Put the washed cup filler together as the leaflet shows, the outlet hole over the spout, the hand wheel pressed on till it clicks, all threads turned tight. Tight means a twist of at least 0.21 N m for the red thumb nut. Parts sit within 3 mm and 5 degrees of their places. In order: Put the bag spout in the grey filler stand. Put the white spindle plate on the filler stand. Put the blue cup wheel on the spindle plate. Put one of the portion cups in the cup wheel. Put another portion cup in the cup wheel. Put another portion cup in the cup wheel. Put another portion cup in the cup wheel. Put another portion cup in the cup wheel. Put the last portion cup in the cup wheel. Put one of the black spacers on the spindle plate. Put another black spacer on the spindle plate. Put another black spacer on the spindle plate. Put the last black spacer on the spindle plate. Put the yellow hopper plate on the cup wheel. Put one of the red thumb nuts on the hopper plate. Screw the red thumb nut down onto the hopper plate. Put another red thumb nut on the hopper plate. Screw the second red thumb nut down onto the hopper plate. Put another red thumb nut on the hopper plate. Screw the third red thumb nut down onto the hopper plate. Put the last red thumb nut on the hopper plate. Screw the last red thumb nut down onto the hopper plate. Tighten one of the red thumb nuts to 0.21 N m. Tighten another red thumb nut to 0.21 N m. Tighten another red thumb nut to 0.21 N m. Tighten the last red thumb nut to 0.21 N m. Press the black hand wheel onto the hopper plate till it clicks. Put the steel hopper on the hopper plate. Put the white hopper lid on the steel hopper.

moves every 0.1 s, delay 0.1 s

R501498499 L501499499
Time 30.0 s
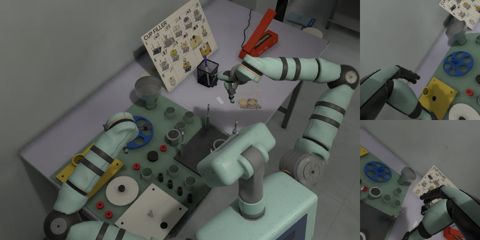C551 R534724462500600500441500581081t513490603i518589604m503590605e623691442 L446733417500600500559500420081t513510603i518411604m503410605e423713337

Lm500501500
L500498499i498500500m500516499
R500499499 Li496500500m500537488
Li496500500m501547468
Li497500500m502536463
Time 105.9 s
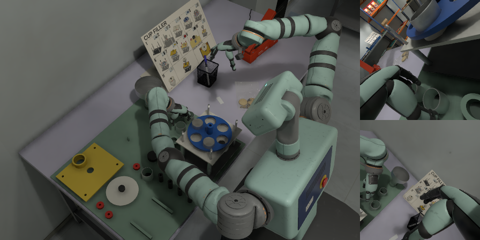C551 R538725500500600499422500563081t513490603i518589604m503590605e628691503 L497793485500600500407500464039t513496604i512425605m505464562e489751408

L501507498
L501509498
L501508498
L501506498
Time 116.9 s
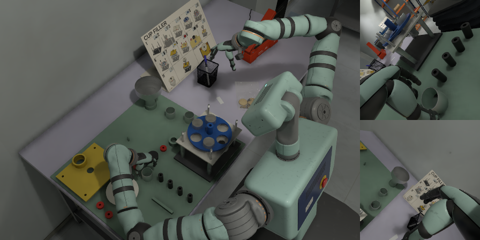C551 R537724500500600499422500563081t513490603i518589604m503590605e628691504 L464795427500600500420500441040t513497604i513426605m505463562e467766349

L501509499
L501507499
L501503499
hold
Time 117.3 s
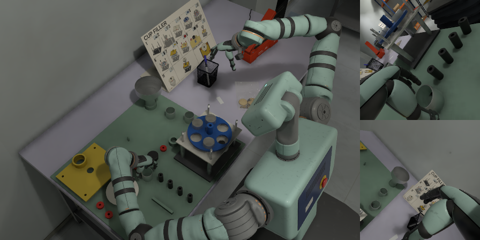C551 R537725500500600499422500563081t513490603i518589604m503590605e628691504 L464799427500600500420500441040t513497604i513426605m505463562e468768348

hold
Lt500497500i500504500
Lt500495500i500506500
Li500506500
Lt500496500i500506500
Lt500496500i500505500
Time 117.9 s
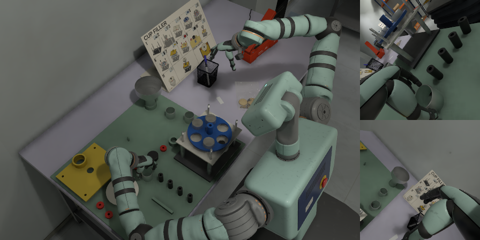C551 R537725500500600499422500563081t513490603i518589604m503590605e628691504 L464799427500600500419500441033t513493604i513431605m505463562e468768348

Lt500496500i500505500
Lt500496500i499505500
Lt500496500i499499500
Lt500499500i500501500
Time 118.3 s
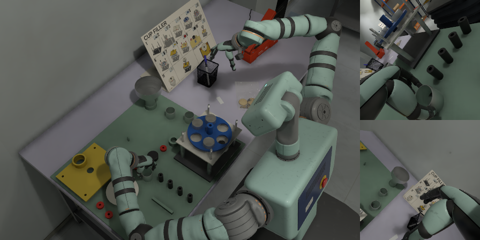C551 R537725500500600499422500563081t513490603i518589604m503590605e628691504 L464799427500600500419500441027t513489604i513435605m505463562e468768348

Lt500495500i501506500m500500499
Lt500491499i501511499m500500497
Lt500490499i501511498
L501497500t500488499i501512498m500500497
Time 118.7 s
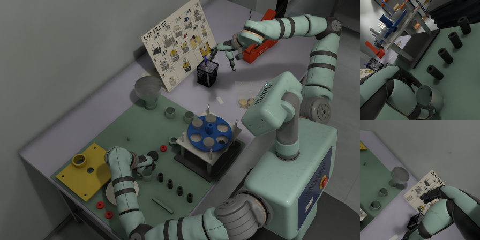C551 R537725500500600499422500563081t513490603i518589604m503590605e628691504 L464799427500600500419500441026t513488605i513436606m505463561e468768348

L501490500i501512498m500500497
L501480499
L503468500500499500500t501488498m500500497
L506458502500496500500
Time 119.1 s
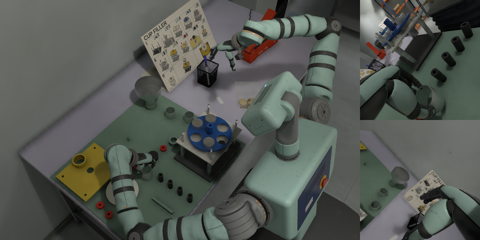C551 R537725500500600499422500563081t513490603i518589604m503590605e628691504 L464793427500600500420500440025t512488605i513437605m505463557e467766348

L511451505500491500500
L517449507500487500500m500500498e493478503
L523451510500485500500
L527454512500484499500
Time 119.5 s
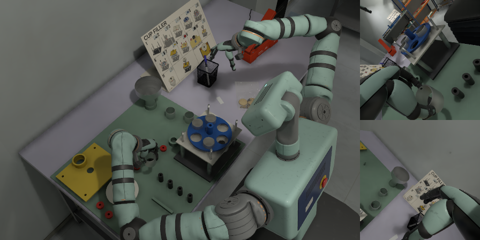C551 R537724500500600499422500563081t513490603i518589604m503590605e628691504 L470773430499600500430499429025t513488604i513437605m506463555e463756348

L532459514500484499500m500499498
L536463516500484500500
L540467518501484499500
L543471519501484499500
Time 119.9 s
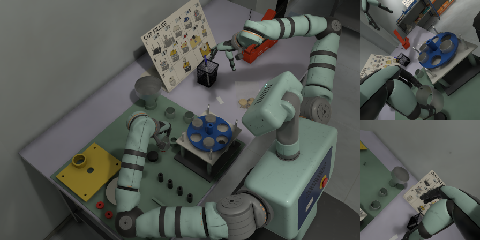C551 R537725500500600499422500563081t513490603i518589604m503590605e628691503 L484756436499600499449499414025t513488604i513437605m506462553e461745352

L545477520501484500500e501479531
L547481522501483500500e504479537
L549486522501483499500
L549491522501484499500
